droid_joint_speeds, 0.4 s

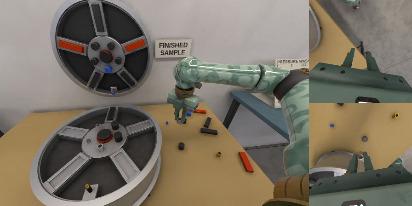R joints 119 69 -100 115 134 -112 -27, 453 -338 191, 0 0 -100, -94 -34 0, 18. L joints 155 85 -120 117 156 -137 101, 385 423 269, -1 0 -100, -28 96 0, 35. Torso joints 235. Base. Head -32 34. Camera 186 -47 528, 71 -44 -56, -52 -85 0

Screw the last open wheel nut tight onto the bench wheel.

[0.07, -0.61, 0.08, -0.16, 0.19, 0.00, -0.26, 1.00, 0.01, 0.00, 0.00, 0.00, 0.01, -0.01, 0.01, 0.68, -0.002, 0.000, 0.000, 0.000, 0.00, 0.00]
